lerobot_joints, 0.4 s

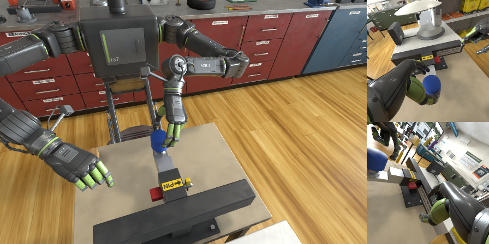R joints 91 49 -94 88 107 -33 -20, 599 -149 927, 21 24 -95, 61 72 32, 32, tips 15 14 124, 15 80 125, 6 43 74, -10 40 66, -21 39 59. L joints 76 39 -72 120 47 -80 97, 489 46 930, 8 -43 -90, -99 -17 -1, 71, tips 15 -4 124, 24 -90 125, 7 -90 125, -10 -41 66, -21 -40 59. Torso joints 332. Base. Camera 920 -50 1427, -66 26 -70, 32 95 5
{"right_j1.pos": 91.1, "right_j2.pos": 49.4, "right_j3.pos": -93.7, "right_j4.pos": 88.1, "right_j5.pos": 107.1, "right_j6.pos": -32.8, "right_j7.pos": -20.2, "right_grip.pos": 33, "right_thumb_x.pos": 15.1, "right_thumb_y.pos": 14.5, "right_thumb_z.pos": 124.0, "right_index_x.pos": 15.0, "right_index_y.pos": 79.5, "right_index_z.pos": 125.3, "right_middle_x.pos": 6.2, "right_middle_y.pos": 43.5, "right_middle_z.pos": 74.1, "right_ring_x.pos": -9.8, "right_ring_y.pos": 39.8, "right_ring_z.pos": 66.3, "right_little_x.pos": -21.5, "right_little_y.pos": 39.3, "right_little_z.pos": 59.3, "left_j1.pos": 75.8, "left_j2.pos": 38.6, "left_j3.pos": -71.7, "left_j4.pos": 120.3, "left_j5.pos": 47.1, "left_j6.pos": -79.7, "left_j7.pos": 96.8, "left_grip.pos": 74, "left_thumb_x.pos": 15.4, "left_thumb_y.pos": -4.1, "left_thumb_z.pos": 124.0, "left_index_x.pos": 23.6, "left_index_y.pos": -89.7, "left_index_z.pos": 125.4, "left_middle_x.pos": 6.6, "left_middle_y.pos": -89.8, "left_middle_z.pos": 125.2, "left_ring_x.pos": -9.6, "left_ring_y.pos": -40.6, "left_ring_z.pos": 66.0, "left_little_x.pos": -21.1, "left_little_y.pos": -39.6, "left_little_z.pos": 59.2, "t1.pos": 332.3, "forward.pos": 0.0, "left.pos": 0.0, "turn_left.pos": 0.0}

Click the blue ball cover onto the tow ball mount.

{"right_j1.pos": 86.3, "right_j2.pos": 40.2, "right_j3.pos": -94.8, "right_j4.pos": 83.2, "right_j5.pos": 103.6, "right_j6.pos": -21.8, "right_j7.pos": -17.9, "right_grip.pos": 33, "right_thumb_x.pos": 15.0, "right_thumb_y.pos": 14.6, "right_thumb_z.pos": 124.0, "right_index_x.pos": 15.1, "right_index_y.pos": 79.5, "right_index_z.pos": 125.4, "right_middle_x.pos": 6.3, "right_middle_y.pos": 43.4, "right_middle_z.pos": 74.8, "right_ring_x.pos": -9.9, "right_ring_y.pos": 39.8, "right_ring_z.pos": 66.3, "right_little_x.pos": -21.1, "right_little_y.pos": 38.5, "right_little_z.pos": 59.4, "left_j1.pos": 79.4, "left_j2.pos": 47.3, "left_j3.pos": -69.1, "left_j4.pos": 119.4, "left_j5.pos": 55.8, "left_j6.pos": -73.3, "left_j7.pos": 83.0, "left_grip.pos": 74, "left_thumb_x.pos": 15.3, "left_thumb_y.pos": -4.1, "left_thumb_z.pos": 123.9, "left_index_x.pos": 23.6, "left_index_y.pos": -89.8, "left_index_z.pos": 125.3, "left_middle_x.pos": 6.3, "left_middle_y.pos": -89.7, "left_middle_z.pos": 125.1, "left_ring_x.pos": -9.6, "left_ring_y.pos": -40.6, "left_ring_z.pos": 65.7, "left_little_x.pos": -21.0, "left_little_y.pos": -39.8, "left_little_z.pos": 59.2, "t1.pos": 333.7, "forward.pos": 0.0, "left.pos": 0.1, "turn_left.pos": 0.0}
